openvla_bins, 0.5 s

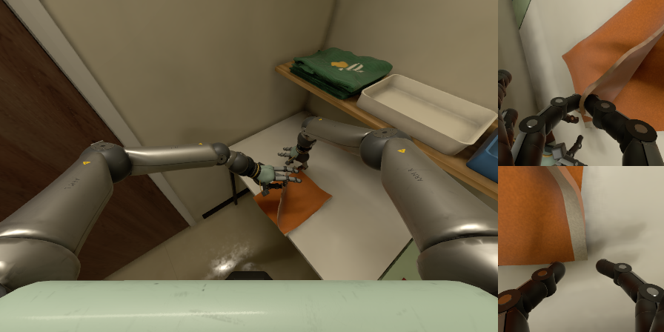R 251 -10 926, 4 45 89, -68 -64 35, 32, tips 0 -26 145, 23 101 131, 0 24 146, -23 103 129. L 139 78 722, 77 38 51, -64 51 58, 0, tips 0 12 146, 23 -78 145, 0 -5 147, -23 -78 145. Base. Head 0 53. Camera 1543, 0 -60 -80

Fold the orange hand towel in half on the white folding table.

129 129 131 128 128 128 65 128 128 128 128 128 128 128 128 128 128 128 128 132 126 125 128 127 130 0 128 128 128 128 128 128 128 128 128 128 128 128 128 128 128 128 128
